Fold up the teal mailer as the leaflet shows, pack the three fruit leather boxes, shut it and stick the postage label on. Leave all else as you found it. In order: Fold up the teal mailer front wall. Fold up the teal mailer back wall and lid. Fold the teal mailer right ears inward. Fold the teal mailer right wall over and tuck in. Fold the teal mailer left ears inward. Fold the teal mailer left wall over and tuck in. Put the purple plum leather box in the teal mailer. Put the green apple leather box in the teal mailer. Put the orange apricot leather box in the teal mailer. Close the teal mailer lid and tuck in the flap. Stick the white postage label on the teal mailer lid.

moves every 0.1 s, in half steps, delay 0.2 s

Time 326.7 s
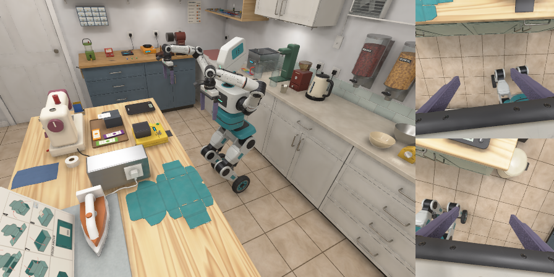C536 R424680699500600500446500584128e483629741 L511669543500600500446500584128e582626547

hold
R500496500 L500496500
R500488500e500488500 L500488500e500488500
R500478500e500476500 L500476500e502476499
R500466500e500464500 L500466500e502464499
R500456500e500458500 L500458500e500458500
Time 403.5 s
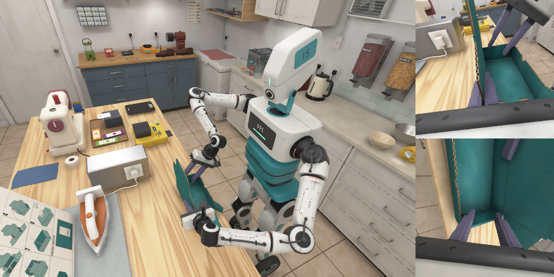C536 R486706440447584488420446474051e492626513 L488705406461542582591501542003e589675348

R500520507
R500528507
R500532507e500510496
R500532507e499510498
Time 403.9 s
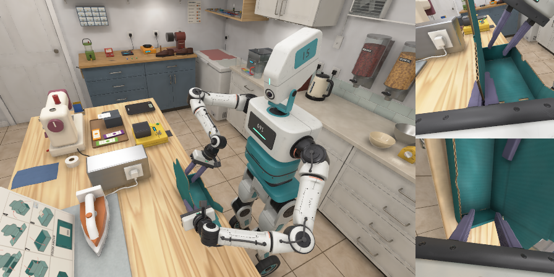C536 R486707440446583488421445474051e492627513 L488705406461542582590502543003e589675348

Re498510504
hold
hold
hold
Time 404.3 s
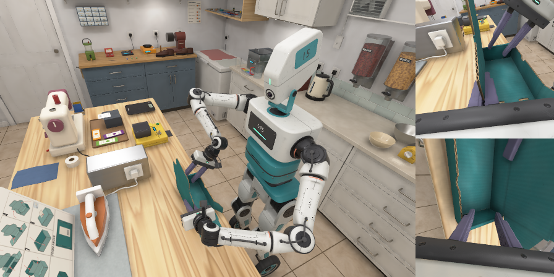C536 R486707440444582488422443475051e492627511 L488705406461542582590502543003e589675348

R500512504502504492500
R501494502499510491500
R500484504486528485500
R497482507469550482500
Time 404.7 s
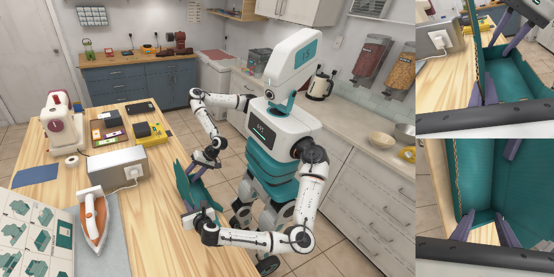C536 R486707440445583489421444475051e492626511 L488705406461542582591502542003e589675348

R494490509458566479500
R494498509453572478500e495522541
R498508511450574478500
R502514511449572480500
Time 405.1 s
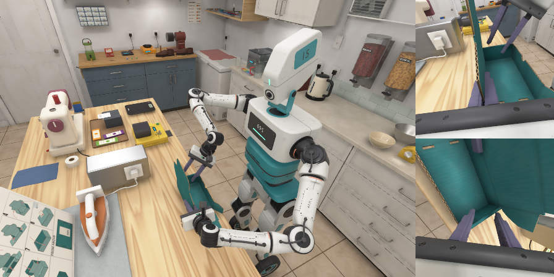C536 R485704441452587489413455521050e492629516 L488705405462542582591501541003e589675348

R502524506447570489500
R502530499447568499500
R504528495454556506500
R503522493465540508500
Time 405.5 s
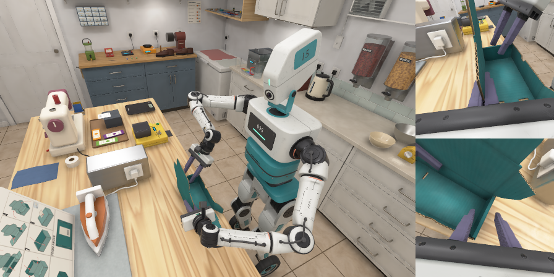C536 R485708443453586480437484576050e491637526 L488705405462542582591501541003e589675348

R501512494480522506500
hold
hold
hold
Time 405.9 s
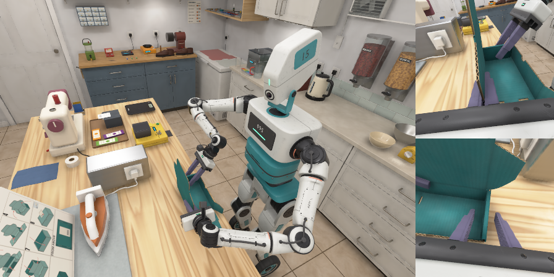C536 R486711442444579474459501591050e491647526 L488705405462542582591501541003e589675348

R500502500500498500460 L499502498498500501540
R500502500500500500460 L499502498498500501540
R500500500502500499460 L499502498500500500540
L499502498500500500540
R499500498500500500460 L499500498500500500528
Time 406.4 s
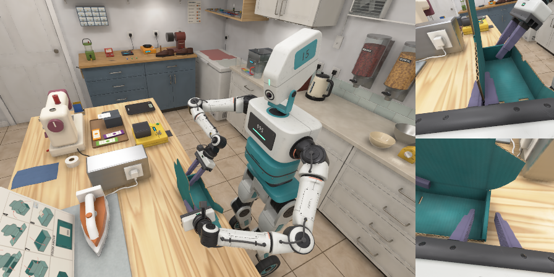C536 R486712442444579474459500591050e492648527 L488705405462542582591502541003e589675348

R500502500500500500477e498494501
R500502500500500500500 L500498500
hold
hold
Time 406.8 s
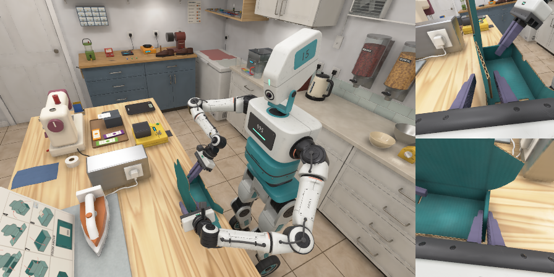C536 R486711442444579474459500591011e491647526 L488705405462542582591501541045e589675348

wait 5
R500502500 L501498502
hold
L502500499
hold
